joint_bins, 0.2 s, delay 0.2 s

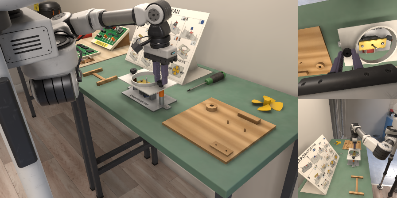R joints -71 97 74 129 74 98 111, 592 30 94, 0 0 -100, -15 99 0, 24. Torso joints 584. Base. Camera 96 -648 483, 48 73 -48, 82 -57 -6

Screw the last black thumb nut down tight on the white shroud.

129 124 126 128 130 132 170 90 128 128 128 128
